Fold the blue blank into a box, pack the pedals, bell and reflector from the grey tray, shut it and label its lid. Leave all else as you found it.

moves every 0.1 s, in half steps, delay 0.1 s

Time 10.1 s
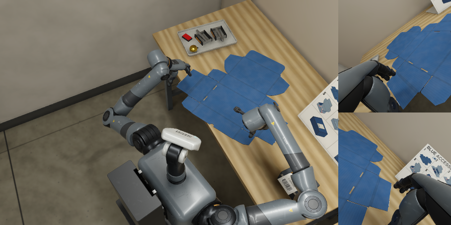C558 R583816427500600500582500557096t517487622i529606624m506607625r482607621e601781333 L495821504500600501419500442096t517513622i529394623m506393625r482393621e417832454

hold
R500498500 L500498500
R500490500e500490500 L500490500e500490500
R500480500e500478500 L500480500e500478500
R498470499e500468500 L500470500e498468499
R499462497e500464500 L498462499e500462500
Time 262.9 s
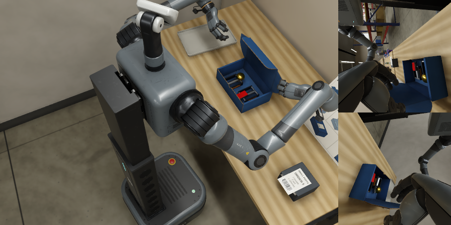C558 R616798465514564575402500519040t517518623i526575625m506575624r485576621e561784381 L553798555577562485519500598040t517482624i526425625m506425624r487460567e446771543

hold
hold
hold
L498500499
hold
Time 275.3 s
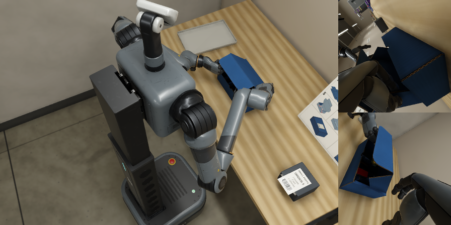C558 R590807459539592504512491599060t517508623i527585625m506585624r484585621e524799365 L558827530591506540460500591000t516467623i523454623m506452622r486457557e431771540

R484448559501530523500
R476452565504530522500
R467466573507530520500e528496574
R456480581508528518500e530492555
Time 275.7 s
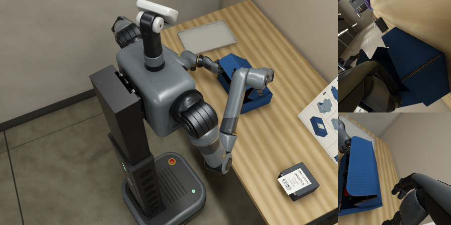C558 R585797472523597499535493594060t517508623i527585625m506585624r484585621e531801384 L558827530591506540460500591000t516467623i523454623m506452623r486457557e431771540

R449494586512528516500e525490546
R444502590514528512500e523490537
R441508593515526510500e531486535
R440510590517526511500e536480538
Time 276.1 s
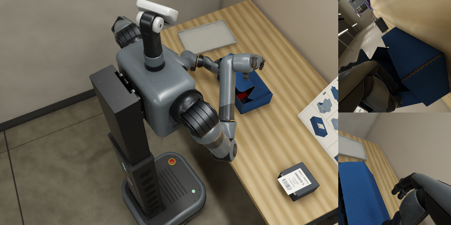C558 R574796491513599503554490583060t517508623i527585625m506585624r484585621e537799395 L558827530591506540460500591000t516467623i523454623m506452623r486457557e431771540

R451520569513522509500e524486527
R463532544511514506500e507496513
R474544518505506503500e492506493
R484550500e485508481
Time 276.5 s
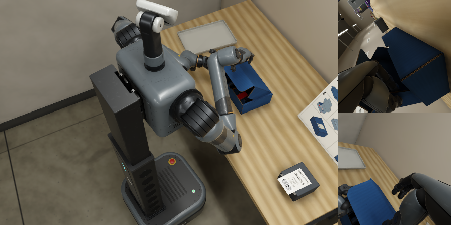C558 R564802505509599510566486574060t517508623i527585625m506585624r484585621e542796401 L558827530591505540460500592000t516467623i523454623m506452623r486457557e431771540

R493536496502500501500e489506483
hold
hold
Lt503483494m500501499
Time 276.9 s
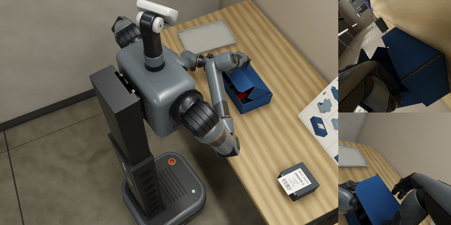C558 R563807505509599511566486574060t517508623i527585625m506585624r484585621e540798398 L558827530591506540460500592000t516467623i523454623m506452623r486457557e432771540

hold
Le492512489
Le484526475
L500500500e480532469
Le481532467
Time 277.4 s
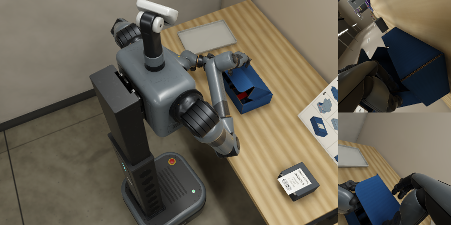C558 R563807505509599511566486574060t517508623i527585625m506585624r484585621e540798398 L558827530591506540460500592000t517467623i523454623m506451622r486457557e430774538

R500502500 L502500501e484530466
Le489526469
Lt502484495m500501500
Rt499500500
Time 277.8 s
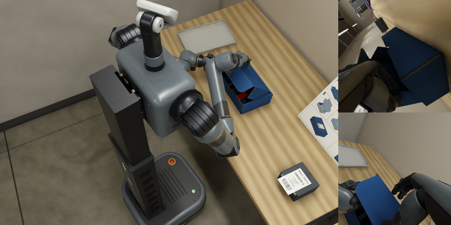C558 R563807505509599511566486574060t517508623i527585625m506585624r484585621e540798398 L558827530591506540460500592000t517467623i523453623m506451622r486457557e426780531

Ri500499500
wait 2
Lt501490497i499509496
Lt500498500i500501500m500501500
Lt500501500i500499500m500499500
Lt500501500i500497500m500498500
Lt500502500i500498500m500497500
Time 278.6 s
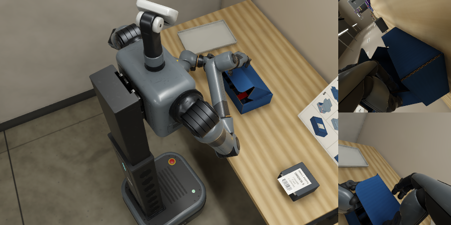C558 R563808505509599511566486574060t516508623i527585625m506585624r484585621e540798398 L558827530591506540460500592000t517469623i524453624m506451623r486457557e426780531

Lt500502500i501494501m500497500
Rt500500501i500499501 Lt500507500i501486500m500489501r500501503
L499500502t500513500i502474500m500482501r500502506
Lt500516500i503474499m500480501r500503507
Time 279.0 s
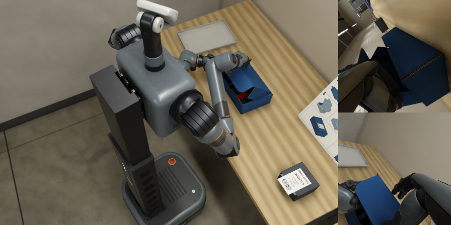C558 R563808505509599511566486574061t516508624i527585625m506585624r484585621e540798398 L559827530591506540460500592007t517472623i524450625m506446623r486457557e426780531

Rt501499500i500501500 Lt500517500i502480500m500479501r500502506
Rt501505499i500498499m500498500r500496500 Lt500517500i502481500m500480500r500501504
Lt500515500i501484500m500483500r500500503
Lt500508500i501488500
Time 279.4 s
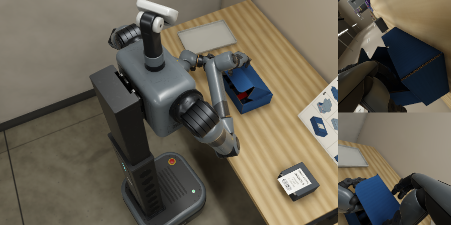C558 R563808505509599511566486574060t517509624i527585625m506585624r484584621e540798398 L558827530591506540460500592053t517491624i526422624m506421625r487460565e426780531

R500500500t500505500i500495500m500496500r500495500 Lt500502500
Rt500505500m500496500 Lt500498500
Rt500505500i500494500m500496500r500496500
Rt500504500m500497500r500497500 Lt500498500
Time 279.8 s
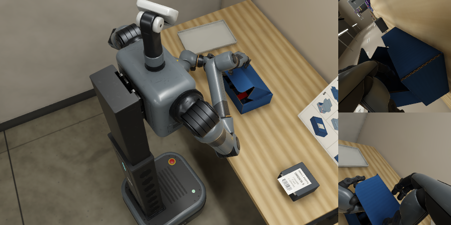C558 R563808505509599511566486574052t517514624i527584625m506581624r485578621e540798398 L558827530591506540460500592072t517498624i528410624m506410624r487460567e426780531

Rr500497500 L500498500
Rt500501500m500498500r500497500
Rt500499500
L488500493
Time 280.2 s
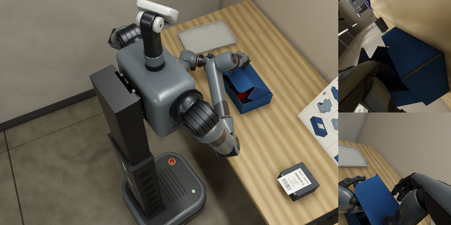C558 R563808505509599511566486574047t517517624i527582625m506578624r485575621e540798398 L558827530591506540460500592070t517497624i528410624m506410624r487460567e426780531

L456500481499498506500
Rt499498500 L430500474496498512500
Ri500498500 L425500480495498513500
L436498497493496517500
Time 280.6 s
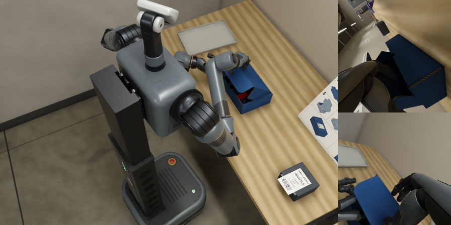C558 R563808505509599511566486574047t517516624i527581625m506577624r485574621e540798398 L548827526591512541459500591070t517497624i528410624m506410624r487460567e418778528

Rt500499500m500501500 L456496531489492524500
L474492556487490529500
L483490566487488532500
L492488561487488532500
